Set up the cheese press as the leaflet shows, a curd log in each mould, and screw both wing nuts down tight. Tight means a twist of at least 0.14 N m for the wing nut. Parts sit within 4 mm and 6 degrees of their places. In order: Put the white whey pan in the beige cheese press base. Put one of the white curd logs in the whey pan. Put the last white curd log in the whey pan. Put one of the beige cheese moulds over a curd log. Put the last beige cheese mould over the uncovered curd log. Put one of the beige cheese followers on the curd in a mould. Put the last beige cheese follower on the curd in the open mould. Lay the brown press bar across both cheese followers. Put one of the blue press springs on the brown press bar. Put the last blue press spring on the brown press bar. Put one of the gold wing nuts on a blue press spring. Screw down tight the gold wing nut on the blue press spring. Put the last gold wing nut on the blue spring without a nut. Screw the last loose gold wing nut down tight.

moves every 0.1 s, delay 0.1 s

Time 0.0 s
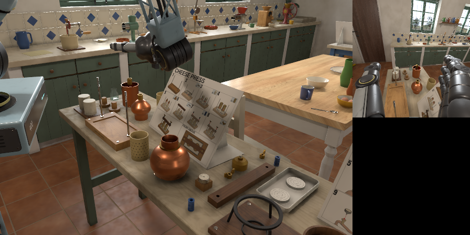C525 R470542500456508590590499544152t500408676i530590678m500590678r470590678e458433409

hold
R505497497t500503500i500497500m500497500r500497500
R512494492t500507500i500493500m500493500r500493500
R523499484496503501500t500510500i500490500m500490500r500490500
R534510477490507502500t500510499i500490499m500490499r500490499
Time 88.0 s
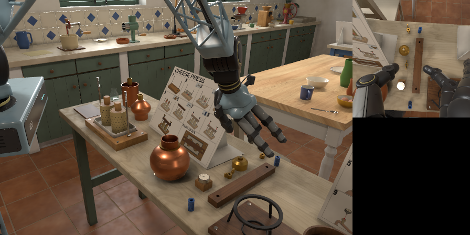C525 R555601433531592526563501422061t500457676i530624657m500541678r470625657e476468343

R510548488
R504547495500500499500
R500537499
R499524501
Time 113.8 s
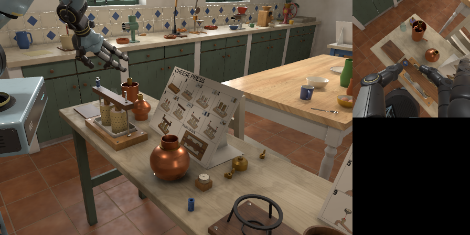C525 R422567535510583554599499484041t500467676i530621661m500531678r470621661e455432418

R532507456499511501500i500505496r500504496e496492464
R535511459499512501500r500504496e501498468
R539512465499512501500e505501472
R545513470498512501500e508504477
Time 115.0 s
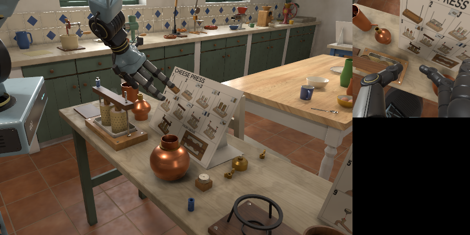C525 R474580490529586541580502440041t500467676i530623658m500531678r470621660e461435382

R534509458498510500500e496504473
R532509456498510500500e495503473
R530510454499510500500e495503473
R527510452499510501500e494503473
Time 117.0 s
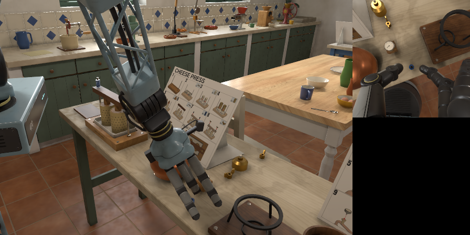C525 R513619402542590513529500404041t500467676i530623658m500531678r470621660e463463329

hold
hold
hold
R500501500t500501500i500501499m500499500r500503497
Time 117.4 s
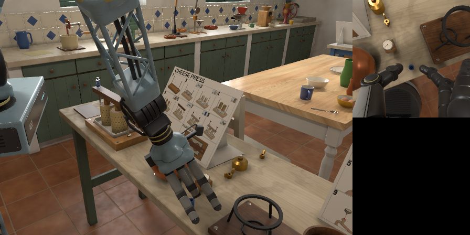C525 R513620402542590512529500404041t500467676i530623658m500531678r470621660e463464330

R500508500t500504500m500495500
R500517500t500505500m500494500
R500525499t500505500m500494500r500504496
R499527499t500505500i500502498m500494500
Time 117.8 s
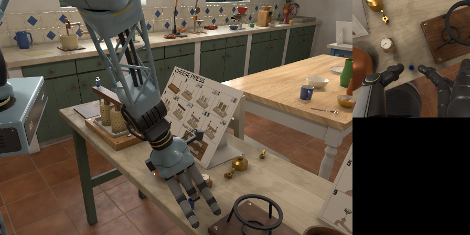C525 R514624402542590513529500404033t500470676i530623659m500527678r470620661e466468328

R499522500t500505500m500494500
R500515500t500505500m500494500
R500508500t500505500m500494500
R500503500t500505500m500494500
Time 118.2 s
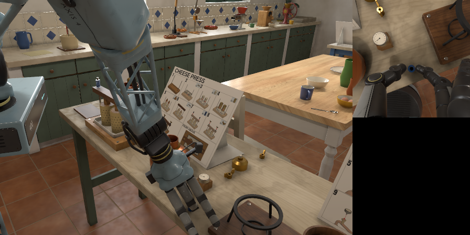C525 R513633402542590513529500404019t500476676i530622660m500519678r470620661e471480324

R500501501t500505500m500494500
Rt500501500m500498499
Rt500503499i500502498m500493497r500504497
Rt500507497i500498501m500488494r500500499
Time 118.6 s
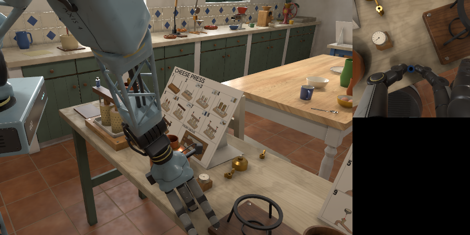C525 R513633402542590512529500404015t500478676i530622660m500517678r470620661e471480324

R499498500t500510496i500494505m500484493r500495504
R499488500i500492506m500486494r500492506e493488501
R499476501i500494505m500486495r500492506e487473507
R497463504i500496503r500492506e482459515
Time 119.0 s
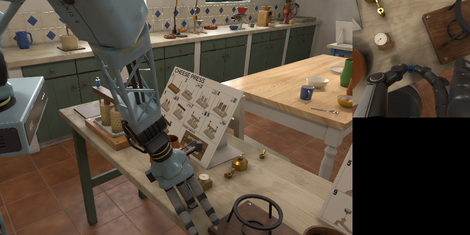C525 R513629402542590512529500404013t500480676i530611668m500516678r470614665e468475325

R495455510i500498501r500492505e477453518
R490454516500496500500r500492505e475450523
R487458522500490500500r500492505e475450529
R488464529500485501500i500496502r500492504e478454534
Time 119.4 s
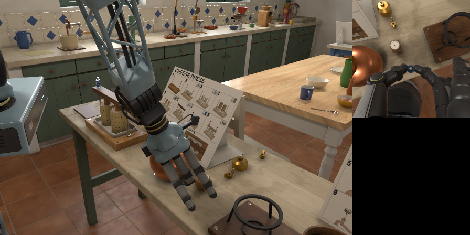C525 R509610408542590515535499406013t500480676i530608670m500516678r470605672e458454335

R490470534501482501500i500494503r500494503e483461537
R491476537501480500500e487467538
R489479539500480500500i500494503r500496502e490472538
R487480541500480500500i500494503r500496502e490474539
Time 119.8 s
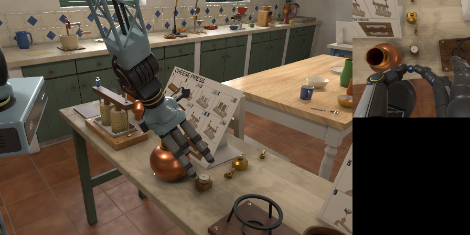C525 R504599424536590525559499419013t500480676i530602673m500516678r470599675e452439351

R485480541501480500500e489475540
R482480541501480500500i500495502r500497501e487475541
R480481540501481501500e484477542
R477481540500481501500e481478542
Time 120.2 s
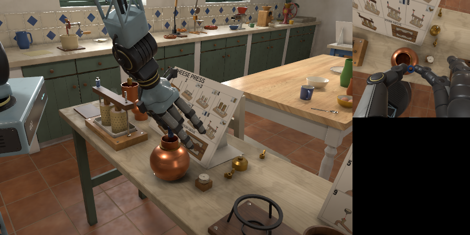C525 R498591439529590534577499436013t500480676i530596676m500516678r470595676e448431364

R475480540500480500500e479479541
R473480540501480500500e477481539
R470481538501481501500e475483536
R468481536500481501500e474485531
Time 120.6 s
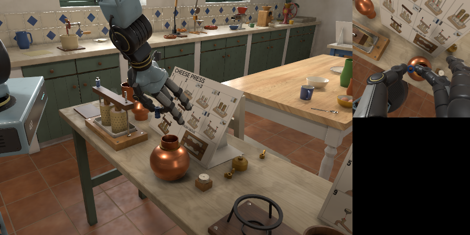C525 R484582458517590541593500463013t500480676i530595676m500516678r470594677e436420385

R466480535500480500500e474487526
R467480535501480500500e476489523
R470481535501481501500e479492520
R474482537500481501500
